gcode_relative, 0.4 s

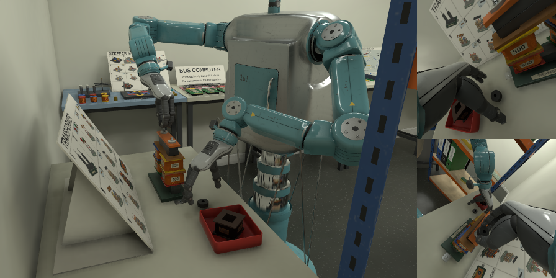R 454 -33 187, 0 0 -100, 10 100 0, 22, tips 16 26 124, 22 64 125, 4 63 125. L 449 157 46, 1 0 -100, -99 -15 -1, 96, tips 16 10 124, 21 -104 125, 4 -99 126. Base. Camera 875 747 451, -56 -75 -34, -80 59 2

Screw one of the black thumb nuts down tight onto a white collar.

T1 G91 G1 X0.9 Y0.5 Z-2.0 A-0.4 B-0.4 C0.5 S7.7
T2 G91 G1 X0.1 Y0.2 Z-1.3 A0.0 B0.0 C0.0 S94.9
T2 M100 (thumb) 0.0 -4.2 0.8
T2 M100 (index) -0.2 5.8 0.7
T2 M100 (middle) 0.2 4.7 0.6
